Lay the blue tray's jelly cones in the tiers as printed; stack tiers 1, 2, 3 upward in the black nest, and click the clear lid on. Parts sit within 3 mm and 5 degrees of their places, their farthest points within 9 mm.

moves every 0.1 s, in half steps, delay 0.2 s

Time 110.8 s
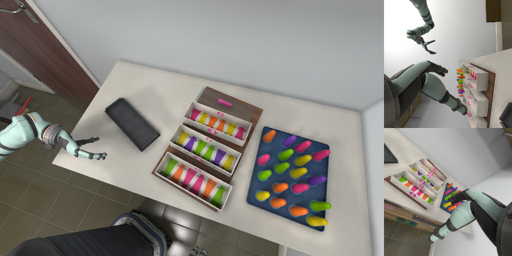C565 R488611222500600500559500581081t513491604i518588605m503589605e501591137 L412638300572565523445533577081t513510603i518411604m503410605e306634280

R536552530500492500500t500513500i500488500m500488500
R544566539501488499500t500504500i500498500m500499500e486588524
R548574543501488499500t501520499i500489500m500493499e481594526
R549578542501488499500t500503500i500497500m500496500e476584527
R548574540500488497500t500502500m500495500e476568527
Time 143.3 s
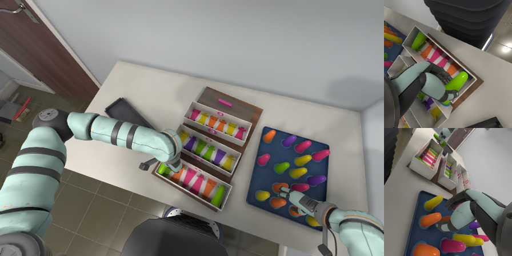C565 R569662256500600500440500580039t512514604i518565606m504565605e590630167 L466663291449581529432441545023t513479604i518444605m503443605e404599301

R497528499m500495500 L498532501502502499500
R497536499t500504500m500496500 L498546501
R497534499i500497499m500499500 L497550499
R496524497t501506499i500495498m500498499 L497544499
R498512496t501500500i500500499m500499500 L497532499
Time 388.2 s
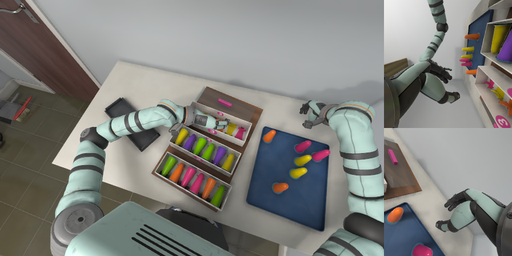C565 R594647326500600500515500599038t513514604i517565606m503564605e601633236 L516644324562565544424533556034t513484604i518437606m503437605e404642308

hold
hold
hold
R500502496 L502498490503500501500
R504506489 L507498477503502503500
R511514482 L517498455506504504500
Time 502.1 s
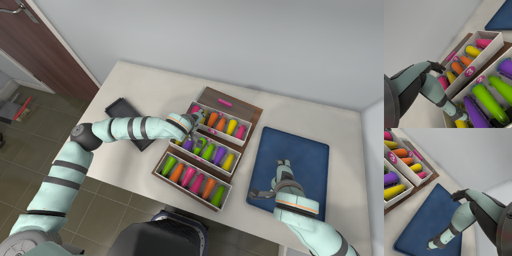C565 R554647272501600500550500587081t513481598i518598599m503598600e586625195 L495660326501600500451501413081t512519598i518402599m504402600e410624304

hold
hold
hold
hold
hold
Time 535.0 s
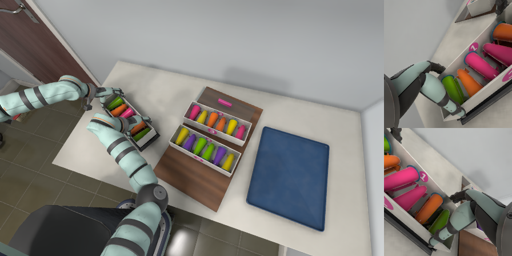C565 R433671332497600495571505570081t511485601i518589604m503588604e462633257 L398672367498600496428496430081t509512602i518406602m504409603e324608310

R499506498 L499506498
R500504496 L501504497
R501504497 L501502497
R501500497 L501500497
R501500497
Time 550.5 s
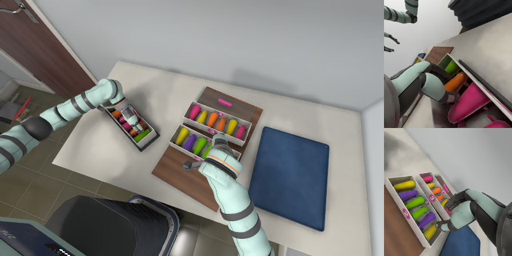C565 R510638295500600500525500597038t513514605i518565605m503565606e527624208 L427679337505600495434507575032t513483604i518438605m504438605e352636318

L499500498
Li500505500m500504500
Lt499500500i500501500m500499500
Lt500495499i500503499m500501500
Lt501490498i500506498m500502499
Lt501487497i500507498m500504499
hold
L499496498i500508498m500504499
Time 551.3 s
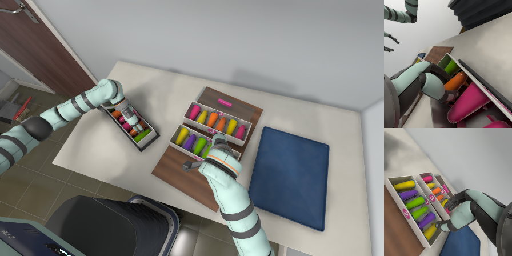C565 R510638295500600500525500597038t513514605i518565605m503565606e527624208 L427679337505600495434507575024t513479604i518443605m504441605e352636318

L499494498
L499490498
L499488498
L498488501
L498490501
L499492498
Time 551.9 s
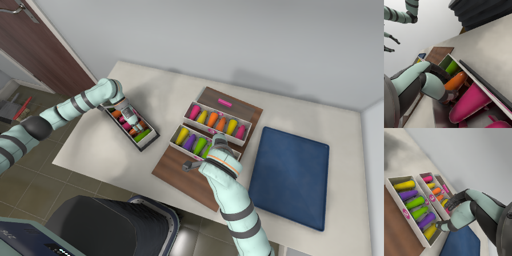C565 R510638295500600500525500597038t513514605i518565605m503565606e527624208 L427678337505600495434507575024t513479604i518443605m504441605e352635318

L499492498
hold
hold
hold
L499492498
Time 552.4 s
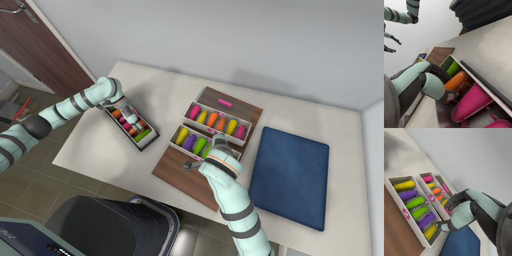C565 R510638295500600500525500597038t513514605i518565605m503565606e527624208 L427676337505600495434507575024t513479604i518443605m504441605e352635319

L499488498
L499478498
L498466497
R496494500503498501500 L499450498500498500500
R491490504506498501500 L502438499
R485486507509496503500 L511436498497492502500
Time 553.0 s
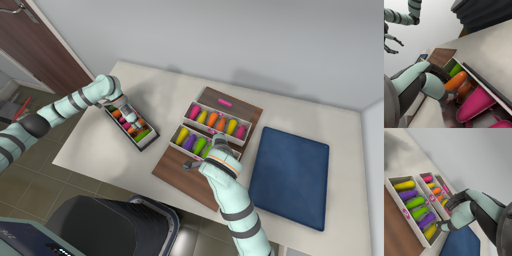C565 R510637295499600501524500597038t513514605i518565605m503565606e527624208 L427671337505600495434507575024t513479604i518443605m504441605e351631320

R482484509514494503500 L518442498491486504500
R481482512517494504500 L527452497486480504500
R480480513518494505500 L534462497483476506500
R478480514518494505500 L539468498482474509500
R476480515518492505500 L541470497482472509500
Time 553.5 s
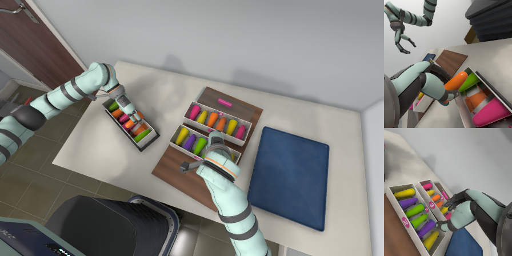C565 R506634298496599512520489597038t513514605i518565605m503565606e525628208 L432656337502599488425510565024t513479604i518443605m504441605e354624324

R476480515519492504500 L541472497481470507500
R476480515519492504500 L539474498481470507500
R476480515518492505500 L538474497481472507500
R478480514518492505500 L538472497483472506500
R476480515519492507500e480532513 L541472497483470506500
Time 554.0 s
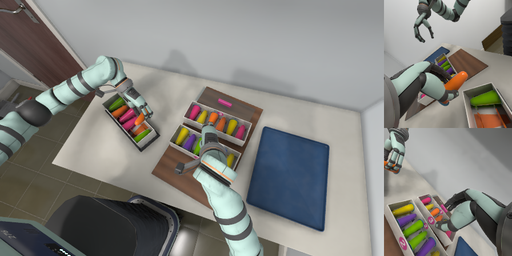C565 R500629303490595528514473595038t513514605i518565605m503565606e522634210 L444649336499595470409512541024t513479604i518443605m504441605e363619325

R476480515520494506500 L539474498482470509500
R478480517519494504500 L538474497482472509500
R478480517518492505500 L538474497483472506500
R476482515518492505500 L538472497483470506500
R476482515519492504500 L538472497481470507500
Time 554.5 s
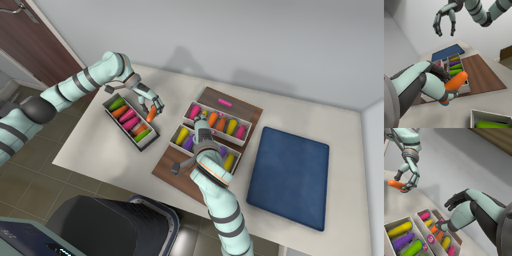C565 R494624308483588543509458590038t513514605i518565605m503565606e517641213 L456642335502589454401509513024t513479604i518443605m504441605e370615325

R478480514519492504500 L538474497481472507500
R478480514519494507500 L538474497481472507500t502488497i499507498
R476482515519494507500 L538474497481470507500
R476482515518492505500 L536474496484470508500
R478482514517492504500 L533476496485474507500
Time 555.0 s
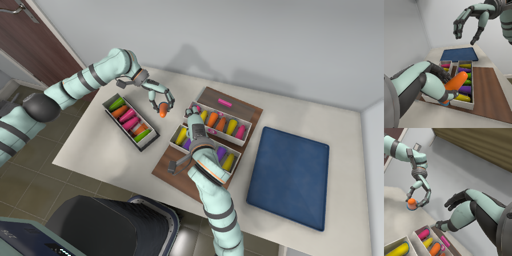C565 R488619313475579557506443582038t513514605i518565605m503565606e511647216 L468635334510579440401500484024t513479604i518443605m504442605e377611324

R481484512514494503500 L528478496487478506500
R488488508509496503500 L518484498491486504500
R491492504507498503500 L509488496494492502500
L503494498497494499500
R496496500 L499496498
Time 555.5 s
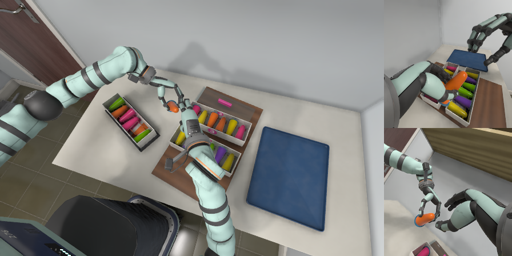C565 R484616317469570564504433575038t513514605i518565605m503565606e508650218 L476631334518572433406491466024t514479604i517443605m504442605e381607323

hold
hold
hold
R497502502500498500500t500505500i500495500m500495500
R494508509501498502500e487508509
R489516519500496504500t500502500i500498500m500498500e480512513
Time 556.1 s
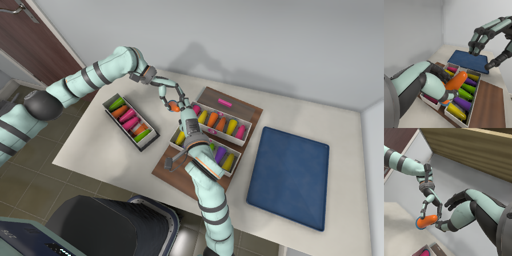C565 R484616318468569565504433574038t513514605i518565605m503564606e508650218 L477630334519572433407491464024t514479604i517443605m504442605e381607323

R485524529500496504500t500505499i500497499m500498499
R483528532499496503500t500502500i500499500m500499500
R482530531t500504499i500497499m500498499
R486524523t501507498i500495499m500497499
R488514515501500502500t500499500i500500501m500499500
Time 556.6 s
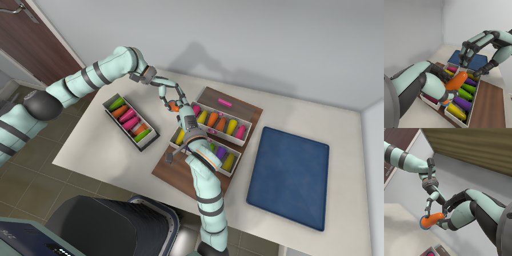C565 R481623325464568563503433574027t513520604i518559605m503560605e502653222 L477630334519572433407491464024t514479604i517443605m504442605e381607323

R493506507t500498501i500502501m500501501
Rm500501501
R497498499i500501500
hold
Lt500488497
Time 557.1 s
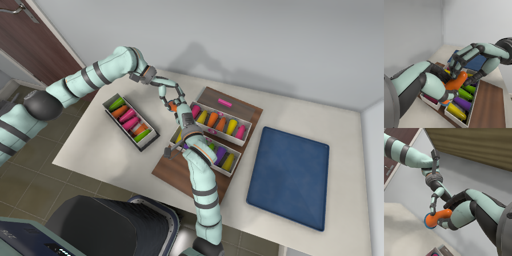C565 R479626328463568564504433574027t513520605i518559606m503559605e500654223 L476630334519572433407491464024t514479604i517443605m504442605e381607323

hold
Rt500504500i500496500m500497500
Rt500506500i500494500m500495500
R497498499t500506500i500494500m500495500
Rt500505500i500494500m500494500
Rt500502499i500498499m500499499
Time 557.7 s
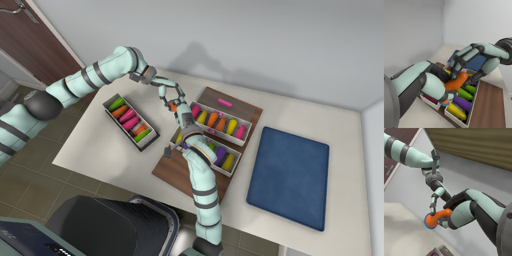C565 R479626328463568564504433574020t513523605i518555606m503556606e500654223 L476630334519572433407491464024t513479604i517443605m504441605e381607323

Rt500507498i500496499m500498499
Rt501512496i500494497m500498498
Rt501514496i499492498m500496499
hold
Ri499492498
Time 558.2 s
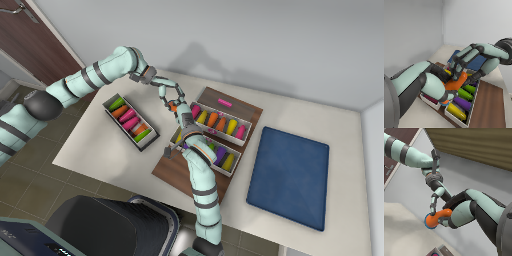C565 R479626328463568564504433574017t513524604i518554605m503555605e500654223 L477630334519572433407491464024t512479604i517443605m503441605e381607323

R499498498m501495498
hold
Ri500493498
hold
hold
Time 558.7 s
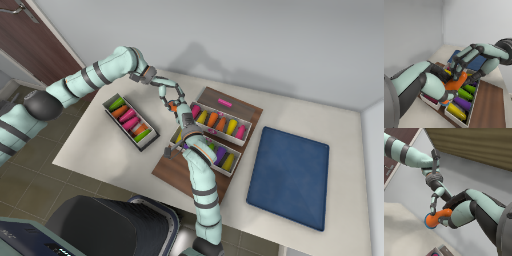C565 R479626328463568564504433574017t513525604i518554606m504554605e500654223 L477630334519572433407491464024t512478604i517443605m503441605e381607323

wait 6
R496496498 Lt501494499i500504500m500502500
L496494498t500499500i500501500m500501500
Lt500501500i500499500m500499500
R497496499 Lt500502500i500498500m500498500
Lt500502500i500498500m500497500
R499496498 Lt500503500i500497500m500497500
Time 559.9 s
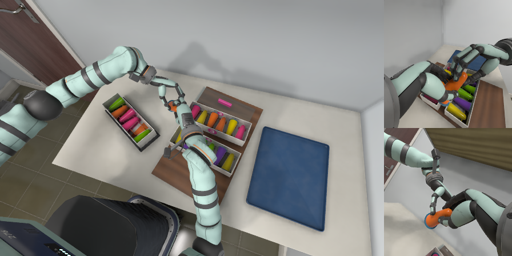C565 R479626328463568564504433574017t513525604i518554606m504554605e500654223 L476630334520572433407491464027t512480605i517442605m503440605e381607323

Lt500505500i500495500m500496500
hold
L497494499
L496488505
L492478517
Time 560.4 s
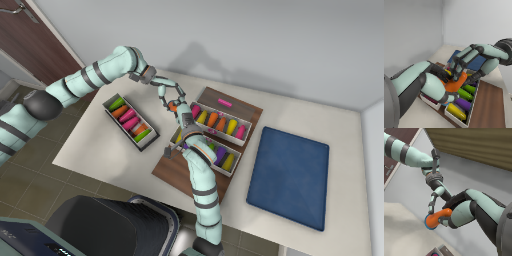C565 R479626328463568564504433574017t513525604i518554606m504554605e500654223 L476630334519572433407491464036t512485604i517436605m503436605e381607323

L490470525
L491470523
L491476515
L494484509
L495492503
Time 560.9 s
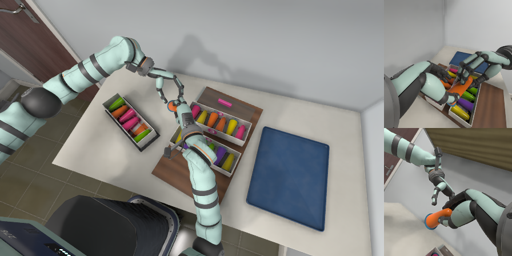C565 R479626328463568564504433574017t513525604i518554606m504554605e500654223 L475624339519571433407491464038t512486604i517436605m503435605e383602323

hold
hold
hold
Re488506508
Re469516515
Re461520518 L496496498
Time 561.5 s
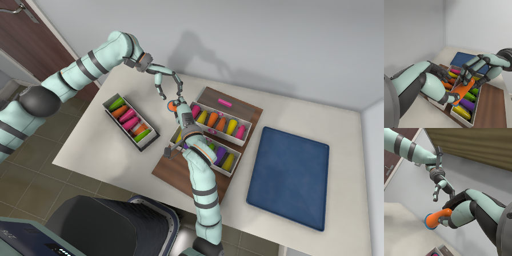C565 R479626328463568564504433574017t513525604i518554606m504554605e499655224 L475623340519572433407491464038t512486604i517436605m503435605e383602323

hold
hold
hold
R507496493499500498500 L495500496502502499500t501498500m500501500
R517498486495500496500e511494495 L490504495504506495500t501494499i500503499m500502499
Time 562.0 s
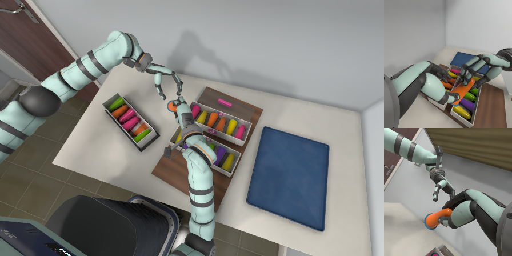C565 R479626328463568564504433574017t513525604i518554606m504554605e494657225 L474623341519572433407491464038t512486604i517436605m503435605e383602323

R537500476490502495500 L480512491505510490500t500498500i500502500m500503500
R556504464486504493500 L471520488509514485500t500496500i500502500m500501500
R571506455482504490500 L464526488512516482500t500501500m500501500
R578506452479504490500e556466462 L463528486513518480500
R585506450479504490500e552464462 L460530485514522477500t500502500
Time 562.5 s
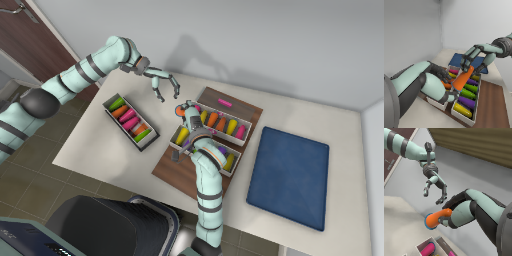C565 R489628322468575558502439580017t513525604i518554606m504554605e504653219 L470627339520574436404502472031t513482604i517438605m503437605e375610324

R584508449479504490500e551460460 L460532485514522477500
R584508449477504491500e546458461 L458532487514520477500
R585506448477504491500e541456464 L458532487514522477500
R585506450478504488500e536458467 L458532487513522480500
R585508450478504488500e532458472 L460532485513520480500
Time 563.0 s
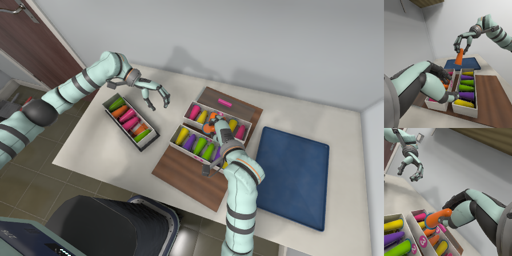C565 R513631308477588542500457590017t513525604i518554606m504554605e517642207 L460637336525578442404525492033t513483604i517438605m503438605e364623323

R585508450478504488500e529458474 L460532485514520477500
R584508449478504488500e524458478 L458532487514522477500
R584506449478504488500e521460481 L459532488515522479500
R584508449478504488500e520462487 L461532487515522479500
R582510450476504489500e517464494 L460532485513522480500
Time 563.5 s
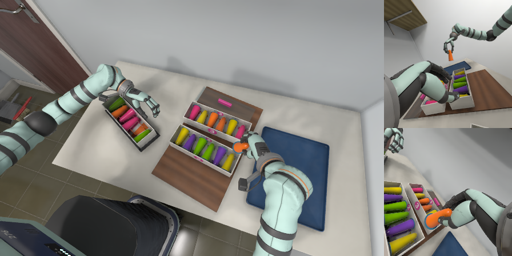C565 R538635293488596524500476597017t513525604i518554606m504554605e524631199 L449646333531579447412544516033t513483604i517438605m503438605e357634319

R581508453479506490500 L458532487513520480500
R575512457481504489500 L458532487515520479500
R562520463482504490500 L458532487514522477500
R540532474488504493500 L461532487513522480500
R524544485492502495500 L465530489512518482500
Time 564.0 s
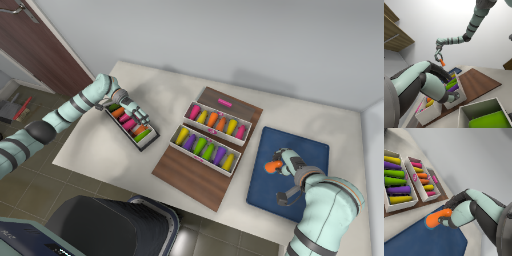C565 R560639280497600505502495600017t513525604i518554606m504554605e528623197 L439656329537579452428558539033t513483604i517438605m503438605e352641314

R511552491 L473526491509514485500
R501556497 L481520493505510490500
R497552499 L490516495
R497544499 L493512497502502499500
R496528498 L496506498
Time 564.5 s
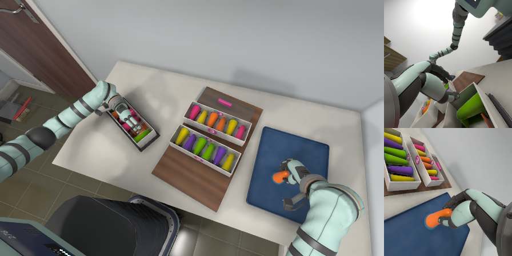C565 R566653277500600500503500600017t513525604i518554606m504554605e525629197 L432664327542578453443563553033t513483604i517438605m503438605e350645311

R496514498 L497502499
R497506499
hold
hold
hold
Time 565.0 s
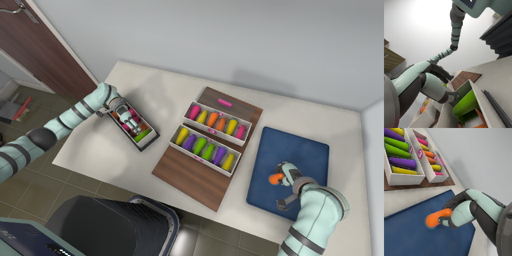C565 R566660277500600500503500600017t513525604i518554606m504554605e524631197 L432666327542578453443563553033t513483604i517438605m503438605e351645311

hold
R497498499 L496500500
R497502499 L492504503
R496508500503500501500e494514509 L490510506
R494514499 L488516510
R496518498502500503500 L488522510
R497520499502500503500 L490524506
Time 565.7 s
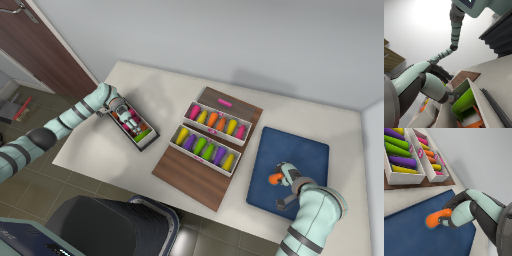C565 R566662277499600501503499600017t513525604i518554606m504554605e523634197 L430668328542578453443563553033t513483604i517438605m503438605e351645311

R497520499504500502500 L496524500
R497520499 L501522494
R497518499501500502500 L505518492
R497516499501500502500 L506516491
R497512499 L505514490
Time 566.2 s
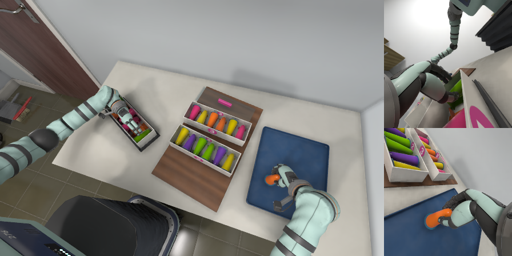C565 R565669277497600503503497600017t513525604i518554606m504554605e521637198 L430675329542578453443563553033t513483604i517438605m503438605e353646310

R497508499 L503510491
R497504499 L503506493
R497500499 L501502494
L498500497
L497498499
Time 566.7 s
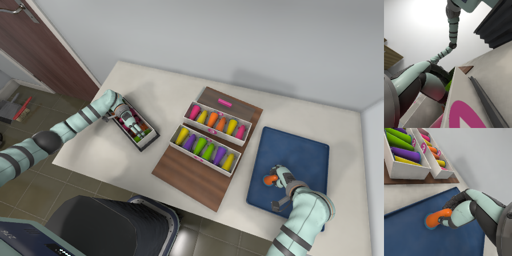C565 R565672277496600503503497600017t513525604i518554606m504554605e520638199 L432679327542578453443563553033t513483604i517438605m503438605e355648309

hold
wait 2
R496498498t501506498i500497499m500498499
R496500498t500501500i500499500m500499500
Rt500499500i500501500m500501500
Rt500498500i500502500m500502500
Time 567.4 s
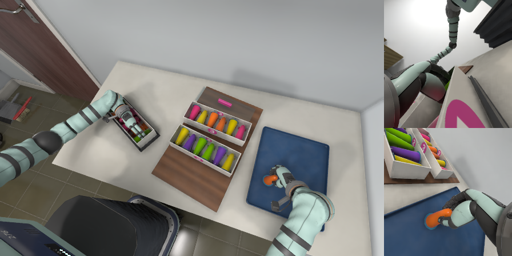C565 R565673277496600503503497600017t513524604i518554606m504555605e520638198 L432679327542578453443563553033t513483604i517438605m503438605e355648309

Rt500498500i500502500m500503500
Rt500497500i500503500m500503500
Rt500492500i500509500m500508500
R497496499
Ri499506500
R497494499
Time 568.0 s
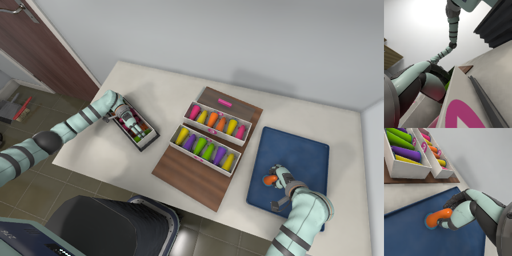C565 R565673277496600503503497600033t513517605i519562606m504563605e520638198 L432679327542578454443563553033t513483604i517438605m503438605e355648309

R497486499
R497476499
R497462499
R497448499
R499450498
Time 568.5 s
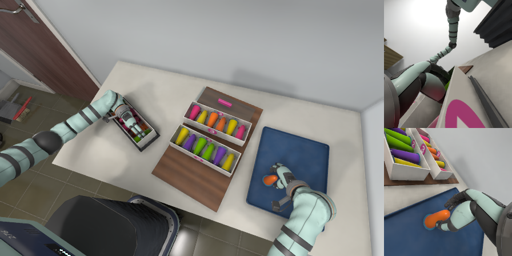C565 R565669277496600503503497600037t513514604i518564606m504564605e521637198 L432679327542578453443563553033t513483604i517438605m503438605e355648309

R497460499
R497476499
R497488499
hold
hold
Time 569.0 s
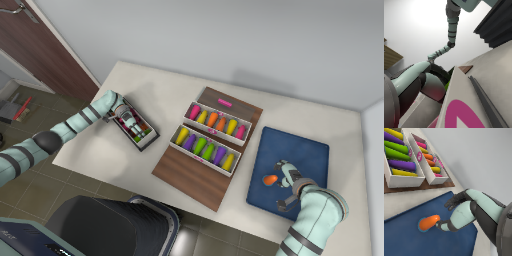C565 R565661277496600503503497600037t513514604i518564606m504564605e523633197 L432679327542578453443563553033t513483604i517438605m503438605e355648309

hold
L498498497t500496500i500505500m500505500
hold
Lt500496500m500505500
Lt500499500i501500500m500504500
Lt500497499i500503499m500500499
Lt501492498i500506498m500501499
Lt501488497i499508498m500502499
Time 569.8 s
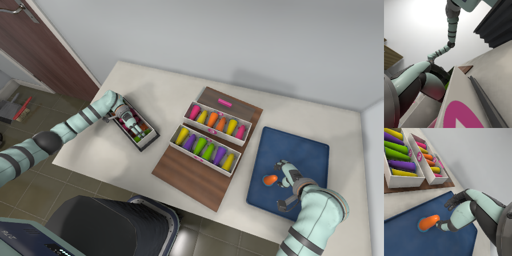C565 R565661277496600503503497600037t513514604i518564606m504564605e523633197 L432679327542578454443563553024t513479604i517442605m503442605e355648309

Lm500503499
Lm500504499
L499496498t501490498
L500492500i500508498
L500488500
L498488501
L498488501
R496494498
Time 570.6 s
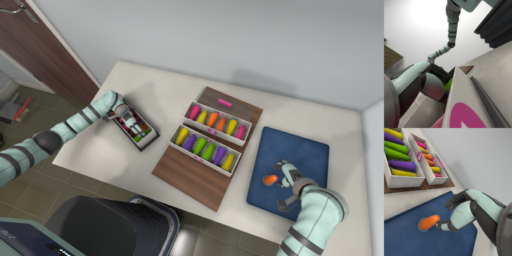C565 R565661277496600503503497600037t513514604i518564606m504564605e523633197 L432678327542578454443563553024t513479604i517443605m503443605e355647309

L499494498
L499494498
hold
L497496499
hold
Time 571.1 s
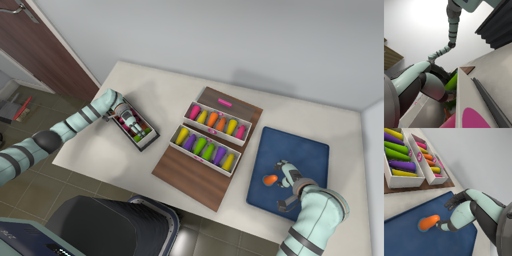C565 R565660277496600503503497600037t513514604i518564606m504564605e523633197 L432677328542578454443563553024t513479604i517443605m503443605e355647309

hold
L497494499
R497496499 L497488499
R491492504498500501500 L497478499
R481486512496500505500 L498470497
R466474524493502512500 L498456497
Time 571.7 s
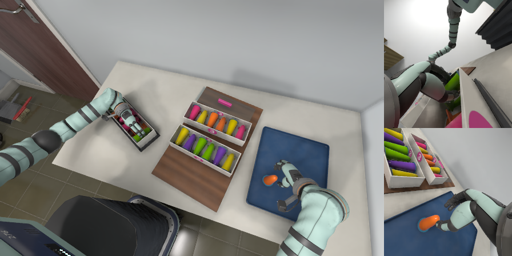C565 R565660277496600503503497600037t513514604i518564606m504564605e524632197 L432675328542578454443562553024t513479604i517443605m503443605e354647310

R450464537491502515500 L499442498502500499500
R437456546488502518500 L509434496505502497500
R426450552485502521500e508474557 L523434492510504494500
R424448556485502524500 L540440488517504489500
R424450556485502524500 L554444484522506486500
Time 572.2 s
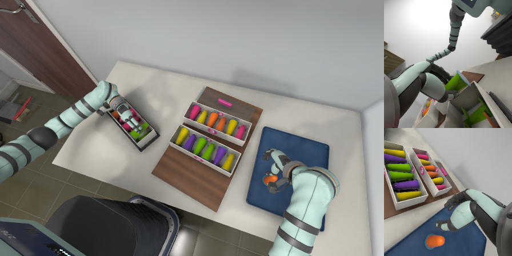C565 R550651288481598493505508600037t513514604i518564606m504564605e526627206 L435660327543579457445561557024t513479604i517443605m503443605e353643312

R426450555485504524500 L562450482525506484500
R424448556485504524500 L565454482527506483500
R424448556485502524500 L565456482528506484500
R423450554485502524500 L565456482528506484500
R421450555485504524500 L566456481527508483500
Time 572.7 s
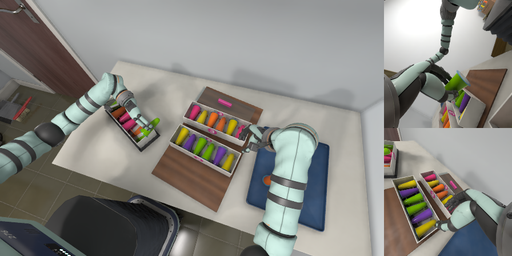C565 R529638303459589478503525597037t513514604i518564606m504565605e526617224 L453647323552581473457552574024t513479604i517443605m503443605e364639314

R423450554485504524500 L565456479528508484500
R423450554485504524500 L565456479530506483500
R425450553485502524500 L565458482529506482500
R432454549488502522500 L557462485525506484500
R441462541490504518500 L546466487521504489500e533468503
